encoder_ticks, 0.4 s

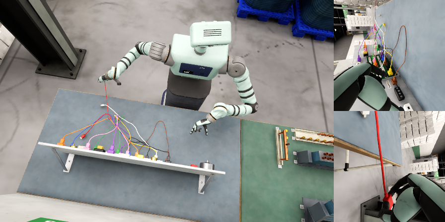R joints -32 29 39 121 36 -103 59, 117 -636 43, -44 -25 -87, 49 -87 0, 6, tips 15 27 91, 15 53 91, 5 38 53. L joints 35 44 -34 135 56 -78 -8, 449 91 162, 71 6 -71, -9 100 0, 61, tips 13 10 103, 13 -89 104, 5 -37 62. Torso joints 237. Base. Camera 764 -136 1290, -36 0 -93, -15 99 6
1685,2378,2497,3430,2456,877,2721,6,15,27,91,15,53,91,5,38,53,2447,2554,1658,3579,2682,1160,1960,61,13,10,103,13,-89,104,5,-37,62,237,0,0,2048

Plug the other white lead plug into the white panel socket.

1664,2374,2502,3428,2452,906,2711,0,16,47,78,19,33,77,5,38,53,2447,2554,1658,3580,2682,1159,1961,61,13,10,104,13,-89,104,5,-37,62,237,0,0,2048
